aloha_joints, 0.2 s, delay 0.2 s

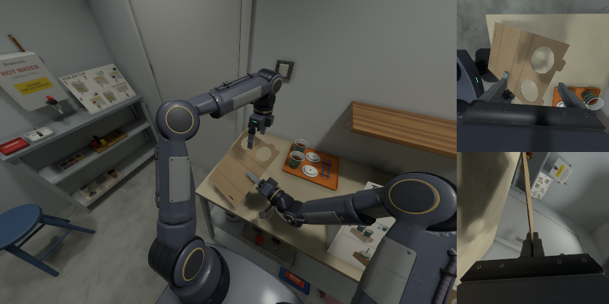R joints -17 53 7 119 130 61 -130, 431 157 141, 34 94 0, -55 20 81, 1. L joints 2 35 30 63 -34 98 -70, 528 179 259, -5 1 -100, 100 -7 -5, 108. Torso joints 427. Base. Camera 44 41 664, 62 35 -70, 49 -87 0
[0.039, 0.607, 0.524, 1.091, -0.595, 1.704, -1.224, 0.98, -0.288, 0.924, 0.116, 2.070, 2.267, 1.072, -2.263, 0.01, 0.427, 0.000, 0.000, 0.000]

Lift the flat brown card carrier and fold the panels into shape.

[0.086, 0.608, 0.554, 1.185, -0.616, 1.641, -1.417, 0.98, -0.288, 0.925, 0.116, 2.069, 2.266, 1.073, -2.262, 0.00, 0.427, 0.000, 0.000, 0.000]
